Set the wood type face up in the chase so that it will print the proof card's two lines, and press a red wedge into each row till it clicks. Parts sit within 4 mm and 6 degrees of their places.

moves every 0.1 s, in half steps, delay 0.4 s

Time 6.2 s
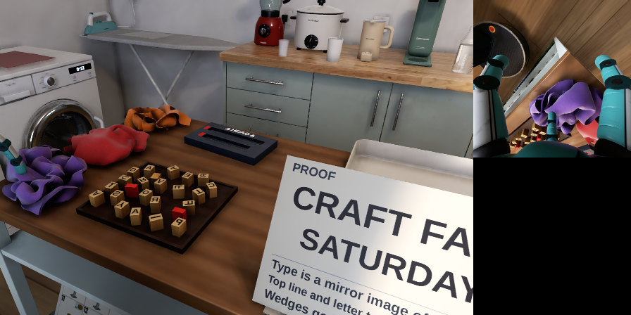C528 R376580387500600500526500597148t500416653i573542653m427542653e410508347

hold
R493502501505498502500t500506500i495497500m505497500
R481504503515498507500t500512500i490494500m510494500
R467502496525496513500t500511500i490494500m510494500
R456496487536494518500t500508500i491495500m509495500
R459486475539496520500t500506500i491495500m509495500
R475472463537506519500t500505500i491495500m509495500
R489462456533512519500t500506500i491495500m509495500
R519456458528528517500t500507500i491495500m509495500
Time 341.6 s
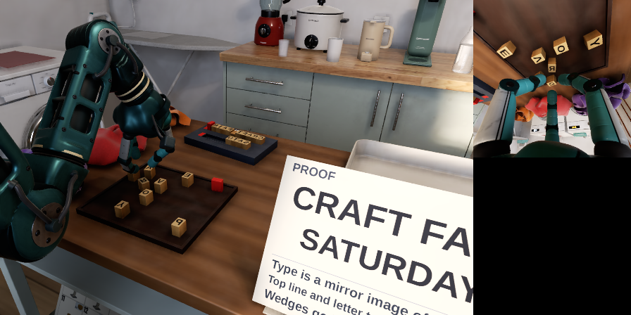C528 R452578399480595524403484483025t500479652i518510652m482511652e434562332

R491538509
R496534505
R499528502
R500522500
R500516500
R500512500
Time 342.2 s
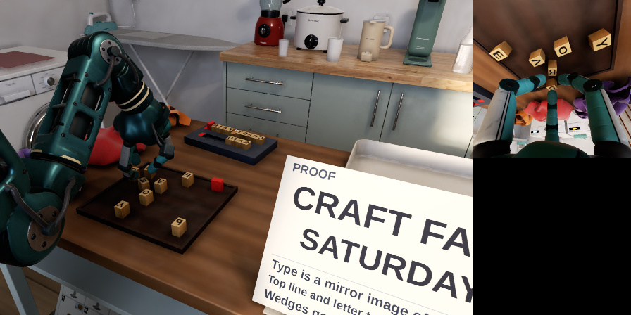C528 R451584401480595524403484483025t500479652i518510652m482511652e433562330

hold
hold
hold
Rt500505500i496498500m504498500
hold
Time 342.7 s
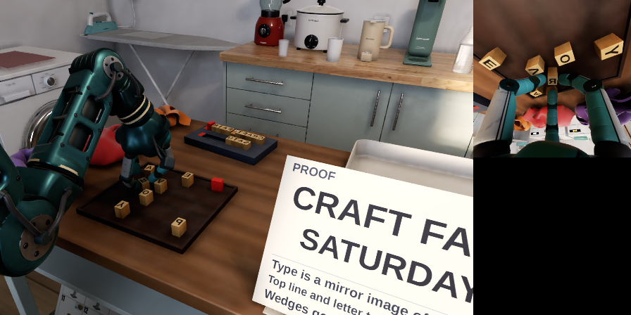C528 R451589401480595524403484483025t500479652i518510652m482511652e433563328

Rt500505500i496498500m504497500
Rt500501499i498499499m502499499
Rt500504498i494497497m505497497
hold
R500498500t500505498i494497497m504498498
R500492500
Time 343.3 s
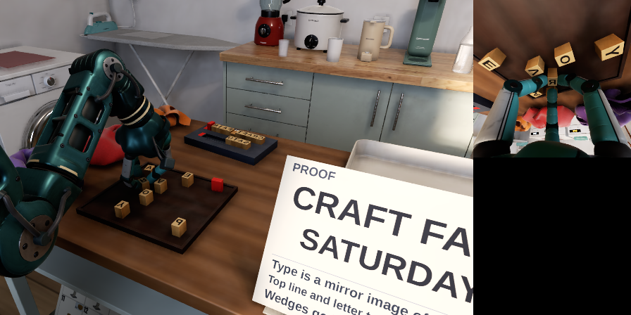C528 R451589401480595524403484483018t500483653i516509653m485508652e433563327

R500478500
R500464500
R508452501
R525446503500496500500
R556454501500494500500
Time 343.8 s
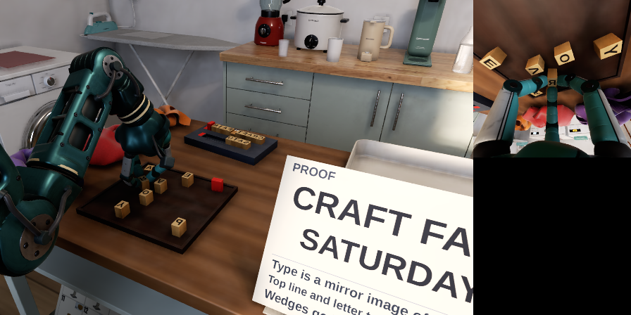C528 R451588401480595524403484483013t500484652i515508652m490506650e433563328

R592472500500490500500
R616486500500486500500
R625492499500486500500
R627496500500486500500
R626500502500486500500
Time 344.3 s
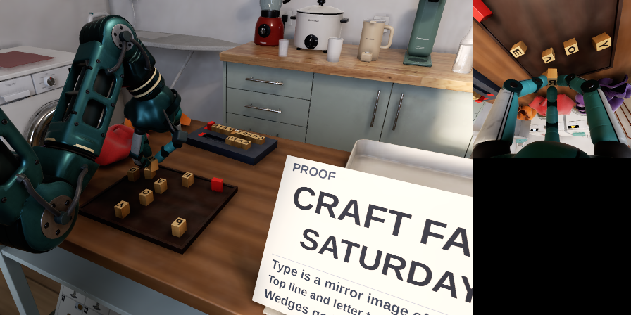C528 R459576401480595524403484480013t500484652i515508652m490506649e436561335

R626502502501486498500
R625506499501486498500
R618514500501488498500
R605522501501490498500
R574536500501492498500
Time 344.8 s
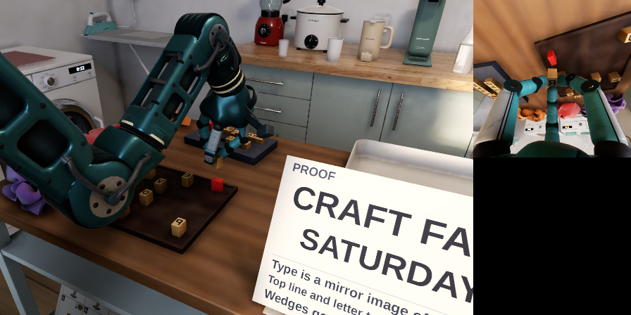C528 R492575401475595520407483467013t500484652i515508652m490506649e453555341

R535550500
R504558500
R496554500
R496540500
R499524502
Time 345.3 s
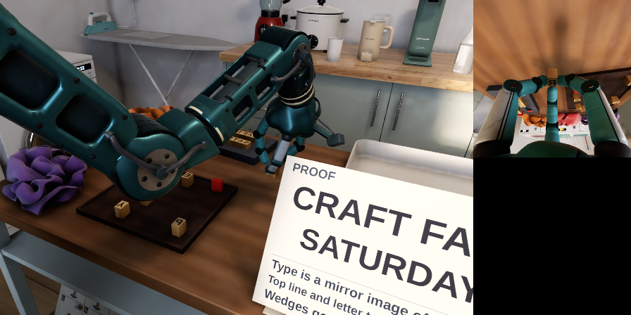C528 R518580401473595518411483458013t500484652i515508652m490506649e470546344

R499512502
hold
R498502499
hold
R500502500
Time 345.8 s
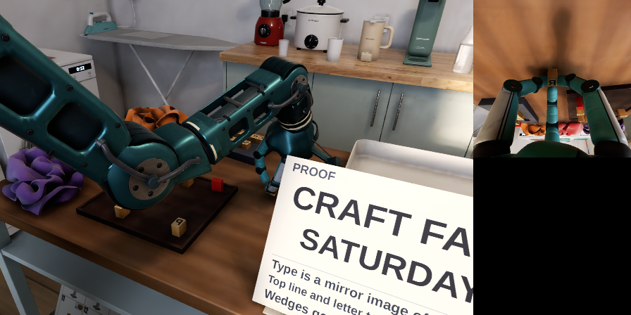C528 R518591401474595518411484458013t500484652i515508652m490506649e468548342

hold
hold
Rt500502499i497498499
Rt500499500i499500500
R497498501i501500500m499501500
Rt500499500i502501500m498501500
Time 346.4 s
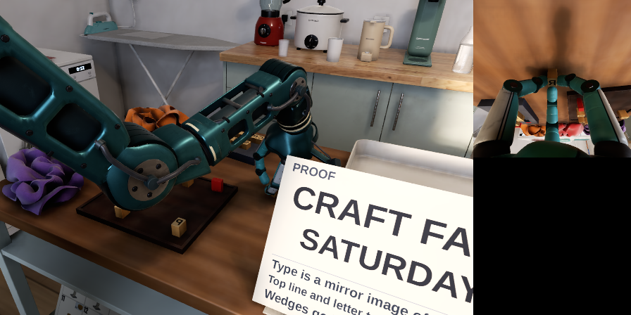C528 R518591401474595518411484458013t500484652i515508652m490506649e467548342

Rt500498500m497502501
R500498500t500497500i502501500
R500492500t500495500i504502500m493504501
R500484500m493504502
R500470500t500497500i503502500m493504502
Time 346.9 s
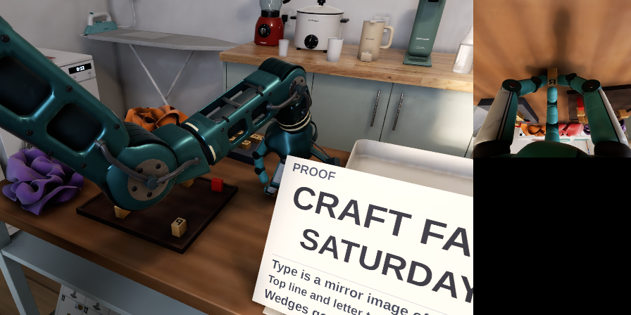C528 R517591401474595518411484458016t500482652i516509652m489506649e467548342

R500456500500502500500
R500452500502518501500
R498458499504540500500
R497474497506564501500m499501500
R497486497507582499500
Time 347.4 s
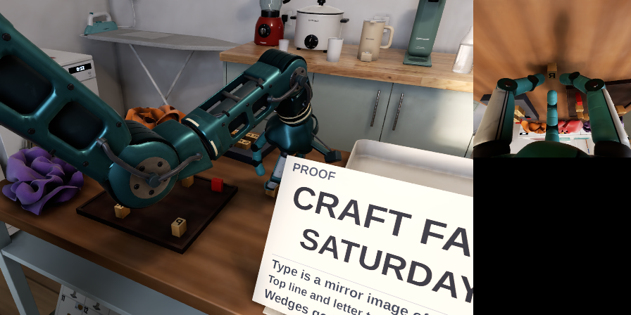C528 R517586401475595519410484458029t500476652i520512652m481511652e468548342

R497494497508592497500
R496496498508596497500
R497500497507594494500
R497502497505592494500
R497504497505582494500
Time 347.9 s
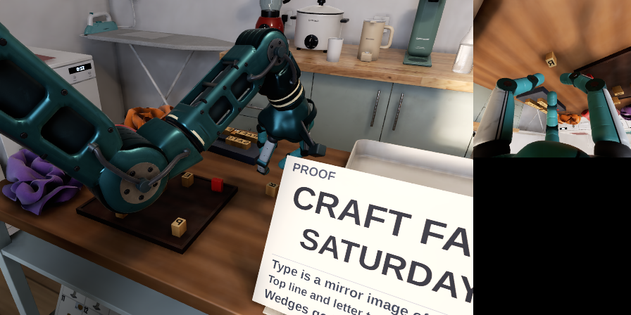C528 R517578401489594533401486507031t500476652i521512652m479512652e464550342

R498506499502572495500
R498510499502554496500
R500510500500538496500
R501508498501520498500
R500508500
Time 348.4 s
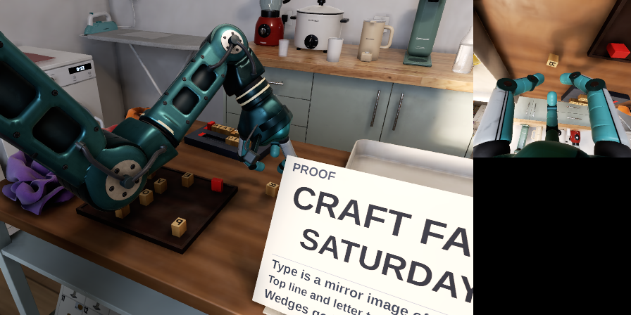C528 R518578400523591535436487576031t500476652i521512652m479512652e457552345

hold
R500506500
hold
hold
hold
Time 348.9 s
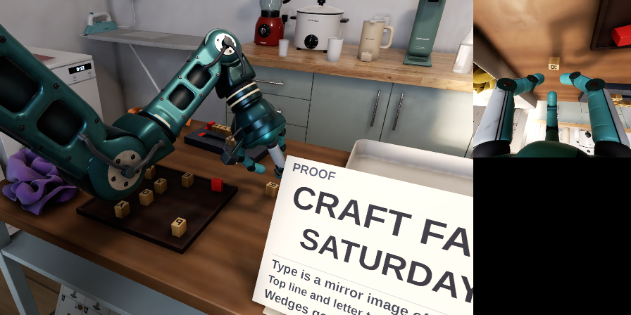C528 R518580399533590529456488589031t500476652i521512652m479512652e456550348

R506514507500502500500
R511528514500504500500
R510534511
R506534507
R502528501
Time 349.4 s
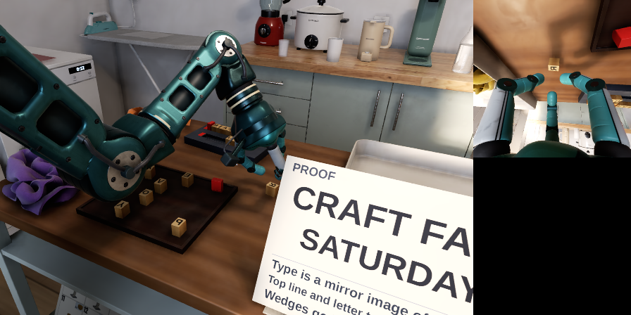C528 R518581400533590529456488589031t500476652i521512652m479512652e456551348

R498522499
R498514499
R500510500
hold
hold
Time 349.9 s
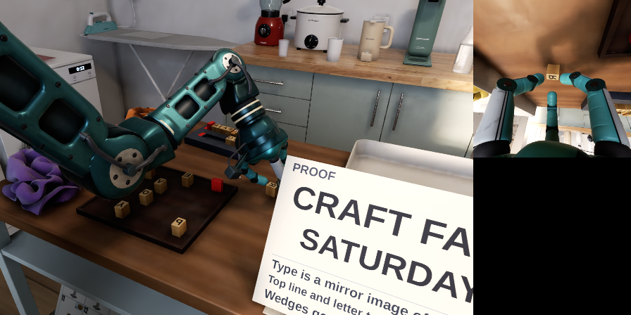C528 R520589402533590528457488590031t500476652i521512652m479512652e456550349

R500502500
hold
Rt500502500i498499500m502499500
Rt500505500i496498500m504498500
hold
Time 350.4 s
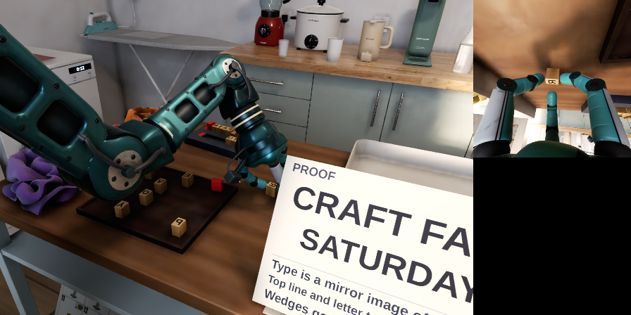C528 R520591402533590528457488590031t500476652i521512652m479512652e456550348

Rt500505500i496498500m504498500
Rt500501499i497499499m502499499
Rt500504498i493496497m505497498
R500498500
R500494500t500506498i493496497m504498498
R500486500
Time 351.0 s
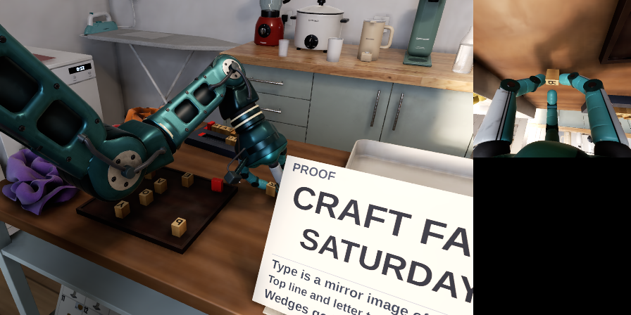C528 R520591402533590528457488590024t500480653i519511653m483510652e456550348

R500472500
R500458500t500505498
R498444504500496500500
R492440514498488499500
R475454546497460497500
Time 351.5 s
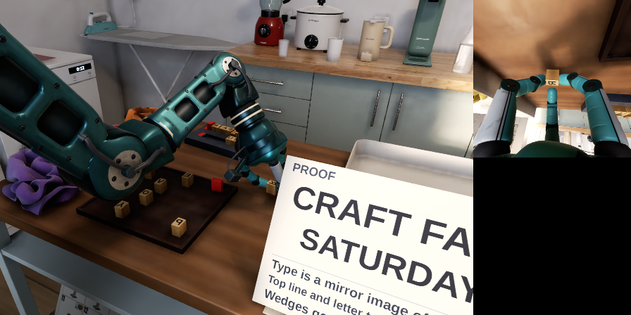C528 R520589402533590528457488590019t500481652i518510652m488507650e456550348

R456472579496430494500
R445486598497412492500
R442492605500406491500
R442496605502404490500
R442500605504402491500
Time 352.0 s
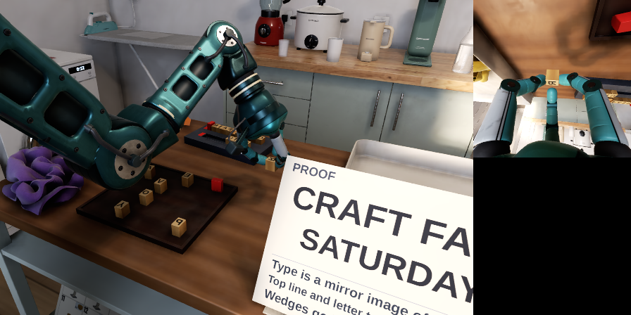C528 R517576406530590532446489583019t500481652i518510652m488507650e457548352

R442506605506402492500
R445510603506406492500
R451516590507416494500
R460524574508430497500
R479534543507458499500
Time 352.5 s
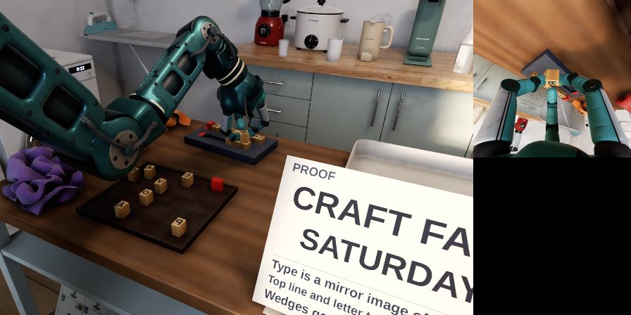C528 R502574433503589545401496515019t500481652i518510652m488507649e453547356

R493538515
R498532499
R499518497
R501508498
hold
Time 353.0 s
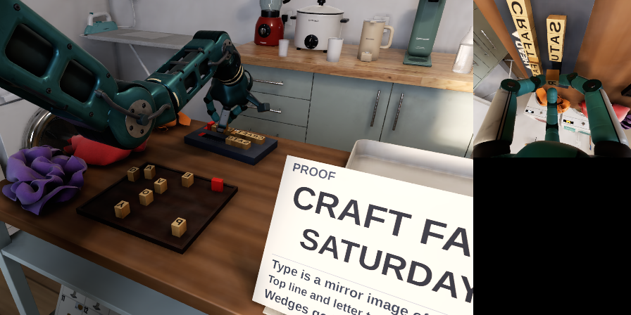C528 R490578453478588542413501452019t500481652i518510652m488507649e457539363

R500502500
hold
hold
R503506499496500498500
R506512501492500499500
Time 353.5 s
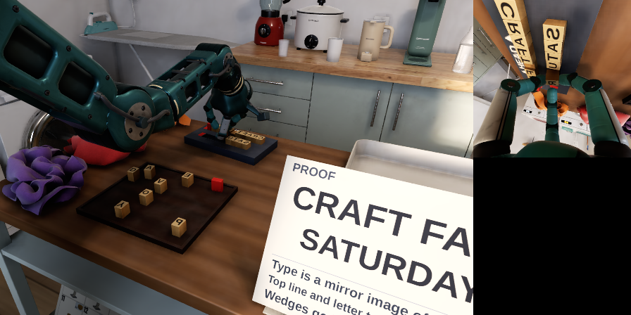C528 R489584454477587543414502449019t500481652i518510652m488507649e457540362

R506512501
R502508501
R497504497
R496502494498500499500
R499502497490500507500
R502504505482500512500
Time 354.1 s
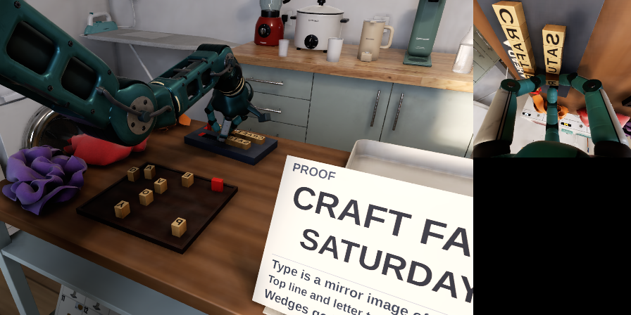C528 R490586454477589540414501449019t500481652i518510652m488507649e457539364

R507508508479500513500
R509508504482500512500
R508504501488500508500
R505502498494500504500
hold
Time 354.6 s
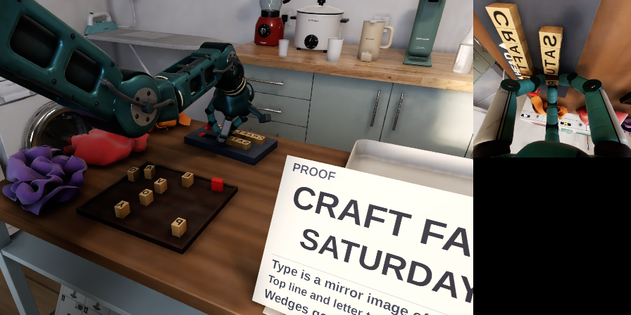C528 R490586454474590534414494450019t500480652i517510652m488507649e459535367

hold
hold
Rt500502499i497498499
R502500501t500499500i499500500
Ri501500500m499501500
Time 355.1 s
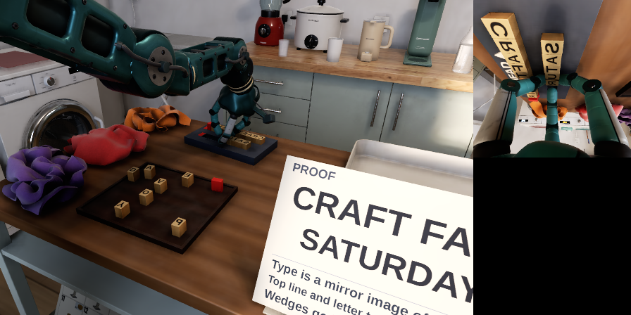C528 R491588454468591525415484451019t500480652i517510652m488507649e463524373

R500500500t500499500i502501500m498501500
R499498502t500498500i502501500m497502500
Rt500498500i503502500
R499492502t500498500
R498484499499502502500m497502501
R496472498500508504500m496503502
